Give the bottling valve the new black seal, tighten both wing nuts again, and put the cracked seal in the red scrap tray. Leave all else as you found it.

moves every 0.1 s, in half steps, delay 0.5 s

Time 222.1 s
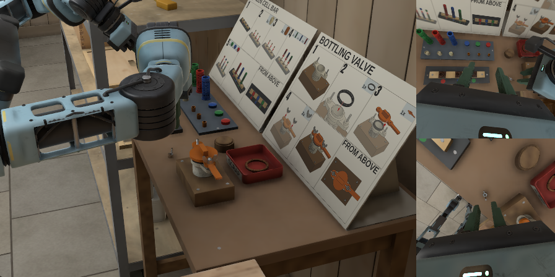C529 R471658546500600499598500480026e470606469 L462630583567574508511500401048e372601634

hold
R500506500500502500500
R500516500
R500524500500504500500
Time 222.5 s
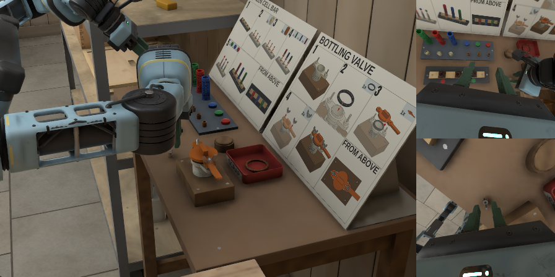C529 R471669546500600500598500481026e470613469 L462630583567574508511500401048e372601634

R500528500
R500524500
R500518500
R500510500
hold
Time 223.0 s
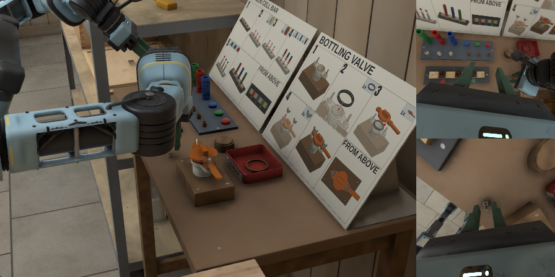C529 R471671546500600500598500480026e470614469 L462630583567574508511500401048e372601634

hold
R500500500500500500474
hold
hold
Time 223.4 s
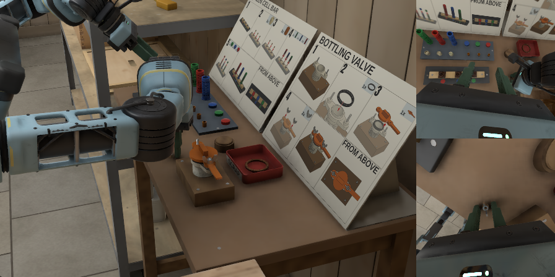C529 R471676547500600500598500478026e470617469 L462630583567574508511500401048e372601634

hold
hold
hold
R500490500
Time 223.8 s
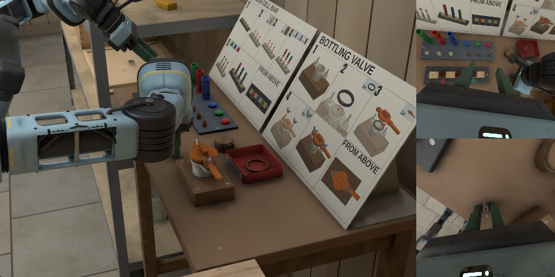C529 R471676547500600500598500478021e470617469 L462630583567574508511500401048e372601634

R500476500
R500454500
R500432500500498500500
R503410497498484500500
R506404493498464501500
R513426487500438502500
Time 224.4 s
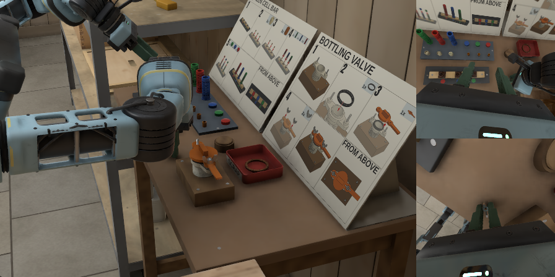C529 R471675546500600500598500478013e470617469 L462630583567574508511500401048e372601634

R519456480500414502500
R522478476500404502500
R520490478500402502500
R520498478498402501500
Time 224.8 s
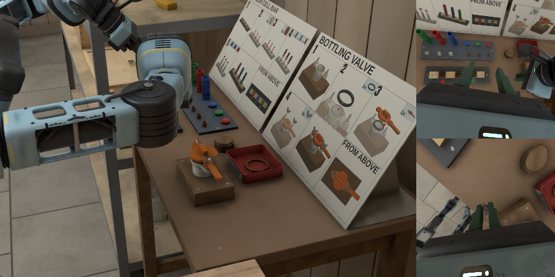C529 R471658546500600500599500487013e471609469 L462630583567574508511500401048e372601634

R520500478498400501500
R520500476500400502500
R520500476500402502500
R522500478500402500500
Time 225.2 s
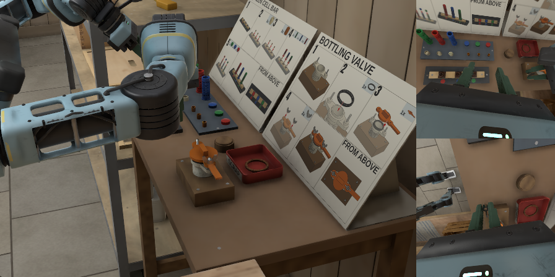C529 R475650542500600500587500549013e472603465 L462630583567574508511500401048e372601634

R520500478500402500500
R520500478498402501500
R520500478498400501500
R520500476500402502500
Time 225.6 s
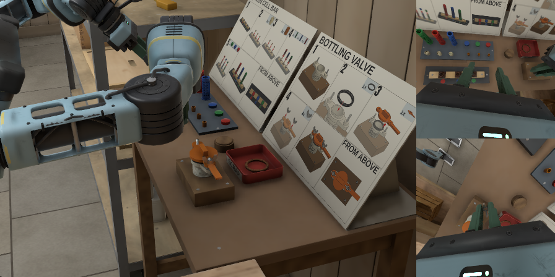C529 R480649537500600500530500595013e474603461 L462630583567574508511500401048e372601634

R520500478500404502500
R517500481500416502500
R514500485498430500500
R511500490500450500500
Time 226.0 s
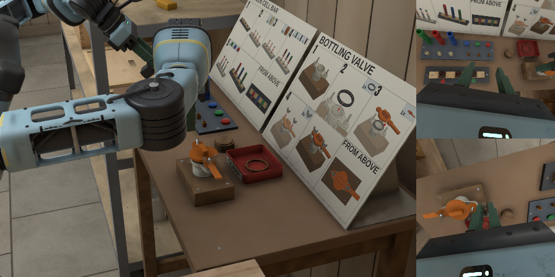C529 R484649532500600500467500594013e475604456 L462630583567574508511500401048e372601634

R508500494500470500500
R503500497500486500500
R500500498
hold
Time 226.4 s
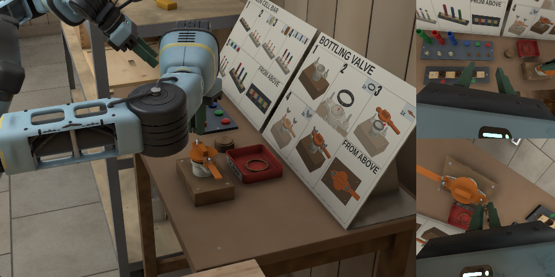C529 R488649527499600500411500545013e477604452 L462630583567574508511500401048e372601634

hold
hold
R499502498
R496504493
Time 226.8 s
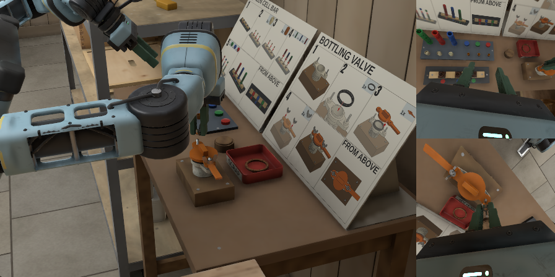C529 R489649526500600500403500526013e477604451 L462630583567574508511500401048e372601634

R496506491
R497508493
R499510496
R499508498
R500508500
R500510500
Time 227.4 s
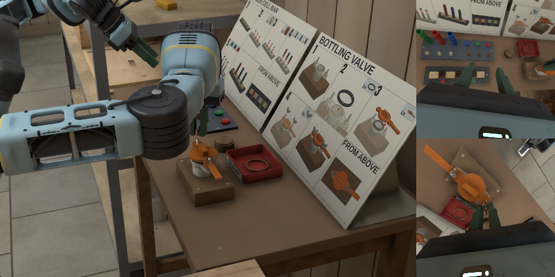C529 R489650525500600500403500526013e477604450 L462630583567574508511500401048e372601634

R500510500
R500510500
R500510500
R500510500
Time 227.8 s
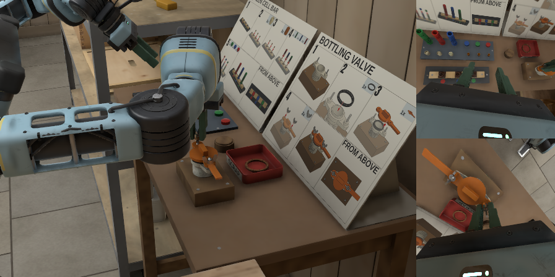C529 R489652524500600500403500526013e477605448 L462630583567574508511500401048e372601634

R500500500
hold
hold
hold
